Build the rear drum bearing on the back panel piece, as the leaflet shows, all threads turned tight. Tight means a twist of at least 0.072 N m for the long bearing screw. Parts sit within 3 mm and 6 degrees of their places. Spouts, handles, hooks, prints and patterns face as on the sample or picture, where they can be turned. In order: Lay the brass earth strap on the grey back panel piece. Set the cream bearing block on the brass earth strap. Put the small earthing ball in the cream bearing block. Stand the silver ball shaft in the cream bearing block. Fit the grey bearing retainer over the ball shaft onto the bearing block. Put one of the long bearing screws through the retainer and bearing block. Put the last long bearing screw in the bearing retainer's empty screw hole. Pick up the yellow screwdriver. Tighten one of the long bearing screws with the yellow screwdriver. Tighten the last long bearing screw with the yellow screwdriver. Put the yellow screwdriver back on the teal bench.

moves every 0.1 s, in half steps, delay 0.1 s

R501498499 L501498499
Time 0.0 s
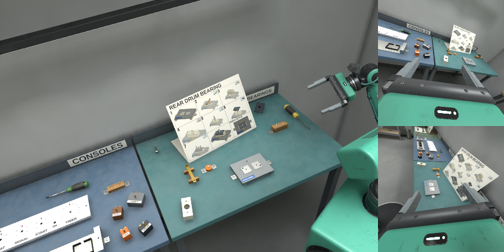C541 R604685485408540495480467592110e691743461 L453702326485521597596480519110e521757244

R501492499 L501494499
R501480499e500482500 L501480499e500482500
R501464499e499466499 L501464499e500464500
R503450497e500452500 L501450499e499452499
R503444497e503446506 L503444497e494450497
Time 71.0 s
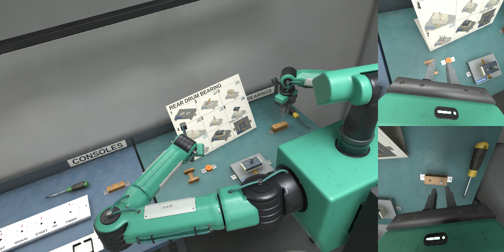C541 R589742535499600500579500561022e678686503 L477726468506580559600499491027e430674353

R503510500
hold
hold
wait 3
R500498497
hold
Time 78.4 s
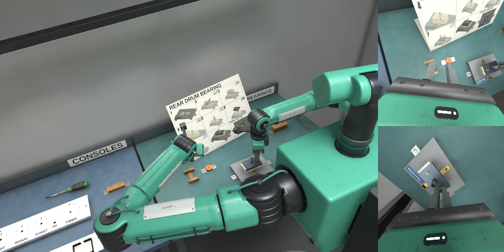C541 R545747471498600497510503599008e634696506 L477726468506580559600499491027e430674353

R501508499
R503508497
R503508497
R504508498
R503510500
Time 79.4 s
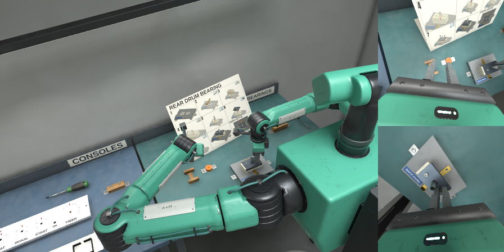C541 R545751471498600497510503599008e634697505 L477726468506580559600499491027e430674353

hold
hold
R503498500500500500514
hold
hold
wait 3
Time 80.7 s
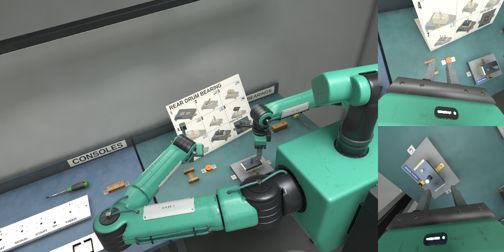C541 R549743476496600498515502599052e638694507 L476726467506580559600499491027e430674353

R583492602512538514500
R586502604512540514500
R586504604512540514500
R586504604513540512500
R588504606515540513500
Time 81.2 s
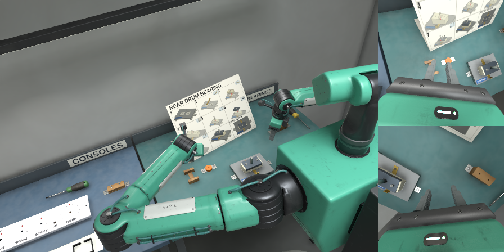C541 R571742503486598511548497588052e669691505 L477726468506580559600499491027e430674353

R588504606514542515500
R588504606514542515500
R588502606513540512500e573488466
R588504606513540512500e563488468
R585506606515542513500e554490470
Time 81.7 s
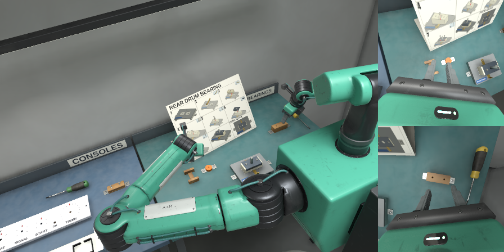C541 R593744531482594528577496564052e693690495 L477726468506580559600499491027e430674353

R583510602512540514500e540500474
R570514587512532511500e530504479
R553520569509524508500
R532522545506514505500
R517520526
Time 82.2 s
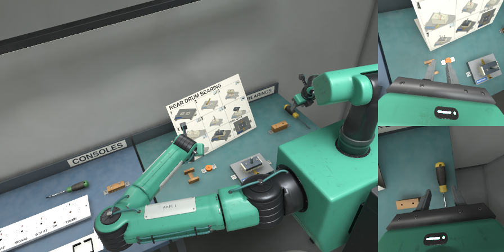C541 R610748554483589542592500538052e703689489 L477726468506580559600499491027e430674353

R506514511
R502508504
hold
R500500497
hold
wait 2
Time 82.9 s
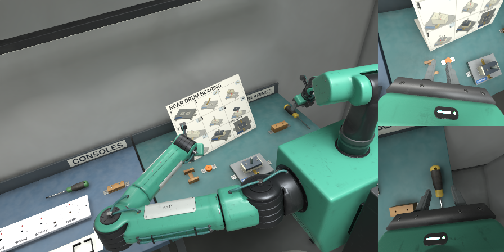C541 R611751557483589542593500538052e703690489 L477726468506580559600499491027e430674353

hold
R500498497
hold
R500498497
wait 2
R488522508500502500500
R477544517
R476554521
R487544521
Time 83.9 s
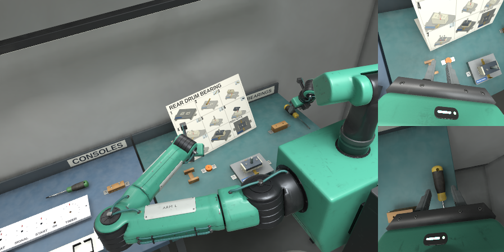C541 R608757559483589542593500537052e699693490 L477726468506580559600499491027e430674353

R496530513
R500512506
R499502501
hold
hold
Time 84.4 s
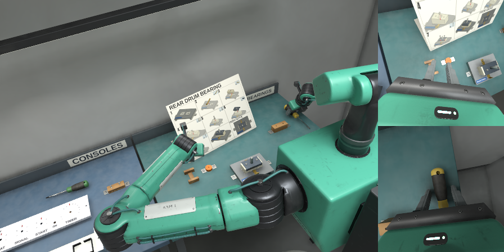C541 R607763562483589542593500537052e696696492 L477726468506580559600499491027e430674353

R501498499
R501498499500500500460
R503498497500498500460
R503498497503498500460
R503498497503498500467
R501498499
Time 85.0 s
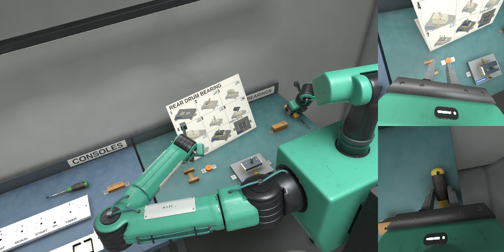C541 R607763562483589543593500537033e696696491 L477726468506580559600499491027e430674353

hold
hold
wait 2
R498478496 L516484503494500495528
R494458489500498503500 L532468507487500488500
R480438471500488508500 L549448514481498480500
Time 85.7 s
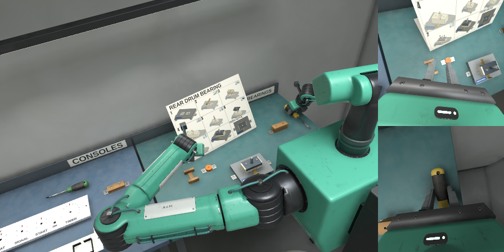C541 R607762562483589543593499538033e696696491 L478725468507581558600497491027e430674354

R465430452505478515500e528474490 L562436518475498474500
R447424431507468522500 L578422521470498470500
R436424416508460526500 L585414525466498466500
R429426409509458529500 L589410526463498464500
R427428408510456531500 L589408526463498464500
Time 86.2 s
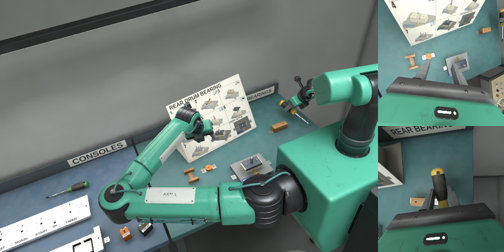C541 R596744548461583541582510557033e703691488 L494708473526589538596473497055e430670375

R426428406510456531500e512498489 L592406526464498462500e527470605
R426426403510456531500e510490495 L591408525464498462500e531470600
R426426403510456531500e503492500 L588416525464498465500
R426426403512456532500e493496505 L583428521467498468500
R423426404510454531500 L573446517476498476500
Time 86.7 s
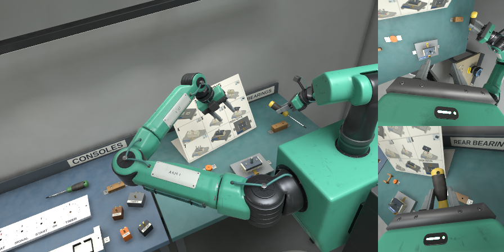C541 R578726524428565526550520584033e708688485 L517685481554583510582445513055e437663401

R423426404510454531500 L559466512483498482500
R423424404510456531500 L543486506
R424426405510458531500 L527498503
R427432410510460528500 L515504498501500499500
R435440420510464525500
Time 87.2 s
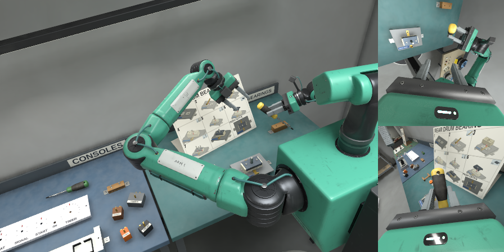C541 R559707500409541499507520598033e702690490 L532677484565576500574437522055e443662412

R447452436507472519500e450516525 L501502499
R459464450505482512500e459510522
R473478465e468502517
R482486475500496503500
R489492488
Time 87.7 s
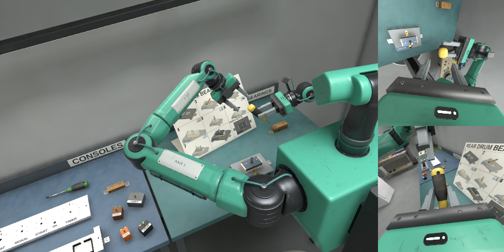C541 R546696485406528481484513598033e691694495 L533678484565576500574436522055e443662413

R493496493500500500500
hold
hold
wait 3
L498500496
R500498497
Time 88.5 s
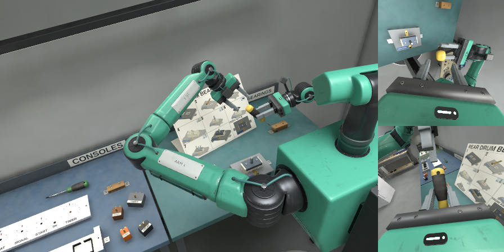C541 R544695483406528480483513598033e689694497 L533678484565576500574436522055e443662413

hold
hold
hold
L511514502
L526530507501498501500
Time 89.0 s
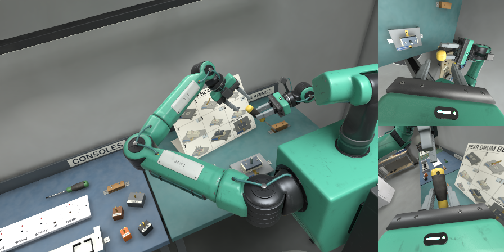C541 R544695483406528480483513598033e689694497 L532678484565576500574436522055e443663412

L539546508
L541550505501498501500
L536542502
L525528499
L517516496
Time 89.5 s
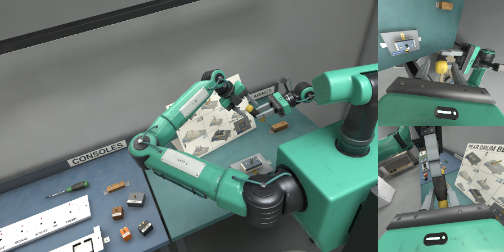C541 R544695484406528480483513598033e689694497 L541690486565576501574437522055e445666417

L508508497
hold
hold
hold
L500498497500500500460
L500498497500500500460
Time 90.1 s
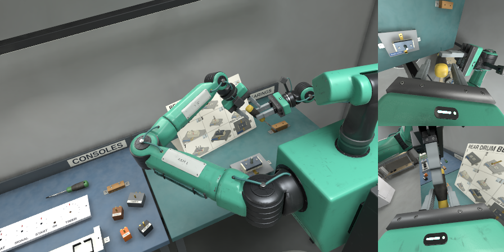C541 R544695483406528480483513598033e689694497 L543692486565576502574437522055e446668418

L500498497500500500460
L500498497500500500471
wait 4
R500498497500500500522
hold
hold
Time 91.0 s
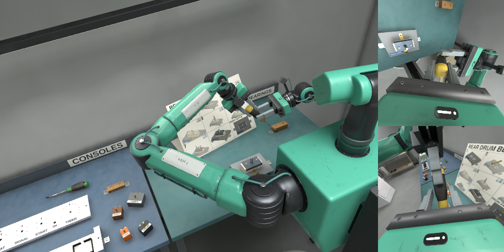C541 R544695483406528480483514598051e688694497 L543692486565576501574437522029e446668418

L501498499
hold
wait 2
R523492502
R546486506
R573478515
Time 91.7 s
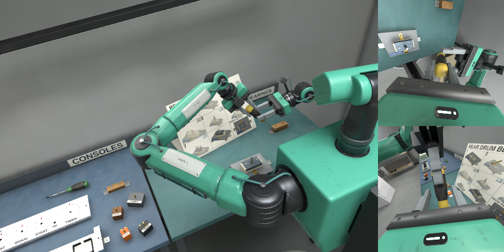C541 R545695484406528480483514598055e690693496 L543692486565576501574437522029e446668418

R590476519
R599482527 L500498494495492509500
R594488528 L495500490488484519500
R575492524 L489504477480472531500
R552496517 L481510461474460541500
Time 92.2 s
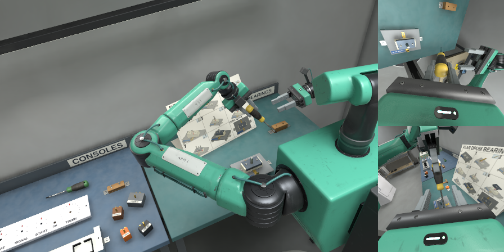C541 R568691490406528480483513598055e710690483 L542692485560580502576442529029e446664418

R525498509 L473516446474454547500
L468522439477452547500
L467530441481448548500
L470536446485448546500
R500498497 L479536460491456540500e523454516
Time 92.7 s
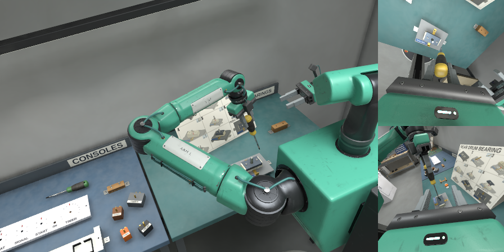C541 R575690493406528480483513598055e715689478 L536697473524597501571482568029e448648418

L489532477495468530500
L495520490497480519500
L497512494499488510500
hold
hold
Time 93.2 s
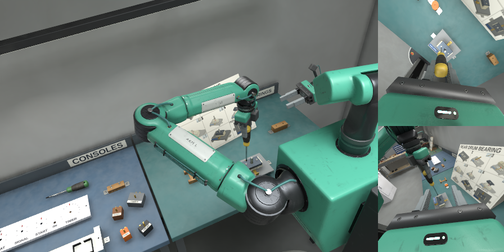C541 R575690493406528480483513598055e715689478 L533704468500600500552500586029e453640422

hold
hold
hold
L500502500499506499500
L500508500500512497500
L497510500500514497500
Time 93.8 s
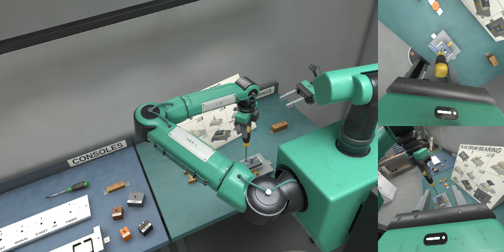C541 R575690493406528480483513598055e715689478 L533705468500600499553500585029e453641422

L497510500500514497500
L499508499499510499500
L500508497500506500500
L500506497
L500506497
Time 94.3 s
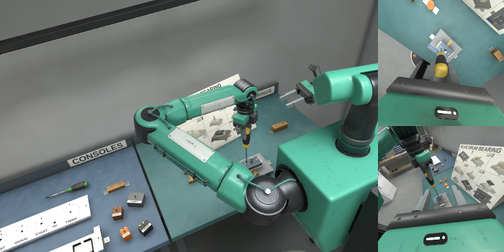C541 R575690493406528480483513598055e715689478 L533708469502600499561500579029e453643422

L500506497
L500506497
L500506497
L500498497
hold
